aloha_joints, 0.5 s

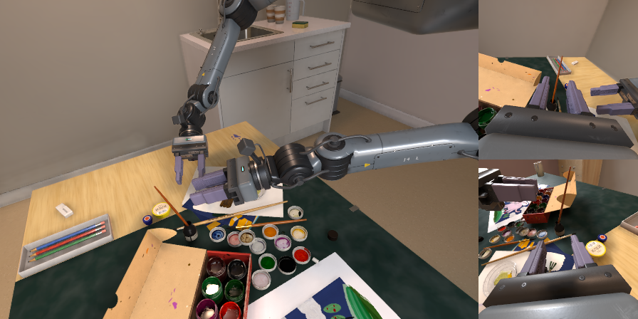R joints 65 27 -123 68 15 35 -116, 509 -13 88, 5 92 -39, 100 -5 0, 49. L joints -26 -9 -15 108 11 -6 167, 474 112 151, 97 -4 -23, -4 -100 0, 35. Torso joints 476. Base. Camera 402 524 527, -4 -80 -59, -99 11 -7
[-0.450, -0.156, -0.266, 1.889, 0.184, -0.101, 2.908, 0.37, 1.132, 0.476, -2.139, 1.180, 0.259, 0.617, -2.026, 0.52, 0.476, 0.000, 0.000, 0.000]

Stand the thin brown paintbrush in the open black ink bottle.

[-0.493, -0.138, -0.289, 1.937, 0.202, -0.101, 2.906, 0.37, 1.130, 0.475, -2.139, 1.178, 0.259, 0.617, -2.026, 0.52, 0.477, 0.000, 0.000, 0.000]
